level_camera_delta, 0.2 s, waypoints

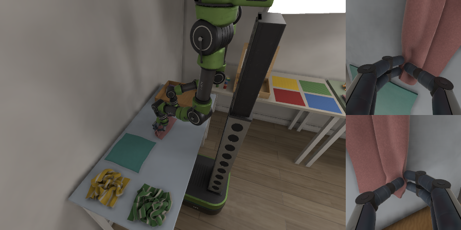R -41 917 1047, -38 91 15, -85 -41 33, 0, tips 0 -7 142, 12 10 146, -12 10 146. L -119 915 877, -38 91 15, 85 40 -33, 0, tips 0 10 142, 12 -7 145, -12 -9 145. Base. Camera 1760, 0 66 75, 100 0 0

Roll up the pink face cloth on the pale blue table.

R514494495504500512500t500508497i500491496m500490496 L517493494504500512499t500491496i500508496m500509496
